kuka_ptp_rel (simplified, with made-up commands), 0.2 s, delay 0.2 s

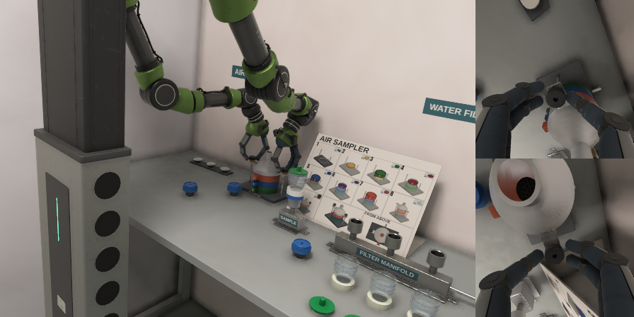R joints -13 41 38 17 -111 28, 618 -71 127, 7 -1 -100, 97 -24 7, 30, tips 0 -24 145, 12 23 146, -12 23 146. L joints -12 19 74 14 -60 155, 619 91 126, -6 4 -100, 84 -54 -7, 30, tips 0 24 145, 12 -23 147, -12 -23 146. Torso joints 825. Base. Camera -529 -871 582, 71 64 -30, 69 -72 9

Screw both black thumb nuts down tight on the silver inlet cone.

R: PTP_REL {A1 0.00, A2 0.04, A3 -0.07, A4 0.00, A5 0.03, A6 0.00}
R: GRIP(30.0)
L: PTP_REL {A1 -0.06, A2 0.02, A3 -0.07, A4 -0.18, A5 0.06, A6 0.19}
L: GRIP(29.5)
